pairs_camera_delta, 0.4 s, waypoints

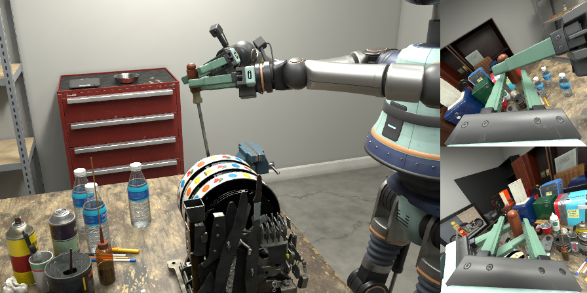R -58 -162 1026, -53 37 -77, -71 31 63, 40. L -54 -140 1034, -98 9 18, 18 7 98, 31. Camera 1540, -2 -94 -35

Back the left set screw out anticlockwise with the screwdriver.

R: position x=-2 y=+1 z=+0 rotation rx=-2.0 ry=+4.1 rz=-3.3 | L: position x=-1 y=+3 z=-1 rotation rx=-1.0 ry=-1.5 rz=-0.1 grip=-31
